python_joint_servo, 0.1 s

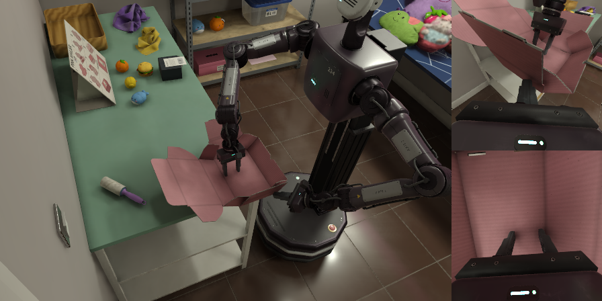R joints 74 20 -100 81 -62 -6 -123, 475 -9 796, -1 20 -98, 100 4 0, 49. L joints 41 85 -101 119 15 12 -131, 376 200 843, 55 -69 -47, -79 -62 0, 0. Torso joints 740. Base. Camera 925 847 2015, -29 -60 -75, -92 39 4
right.servo_j([1.300, 0.346, -1.744, 1.414, -1.089, -0.101, -2.155])
right.gripper.move(0.049)
left.servo_j([0.708, 1.487, -1.769, 2.068, 0.267, 0.207, -2.291])
left.gripper.move(0.000)
torso.move(0.740)
base.move(0.000, 0.000, 0.000)

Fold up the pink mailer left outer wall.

right.servo_j([1.281, 0.345, -1.760, 1.403, -1.067, -0.108, -2.176])
right.gripper.move(0.050)
left.servo_j([0.850, 1.440, -1.663, 2.078, -0.116, 0.196, -2.300])
torso.move(0.739)
